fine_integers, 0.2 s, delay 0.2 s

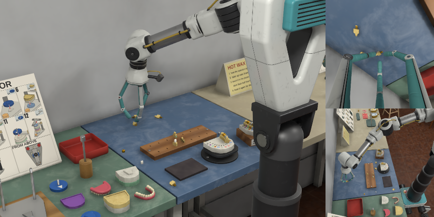R 735 -36 38, 12 3 -99, -28 96 -1, 27, tips 0 -20 200, 18 10 200, -17 10 200. Base. Camera -753 878 869, 74 -52 -42, -58 -82 -1
73453,-3647,3777,-4279,29912,152,2747,0,-2016,19951,1769,1025,19973,-1709,1000,19994,0,0,0

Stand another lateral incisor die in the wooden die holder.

73353,-3760,2603,-4408,29904,179,2801,0,-2022,19948,1789,1086,19970,-1738,1014,20002,5,-11,-1
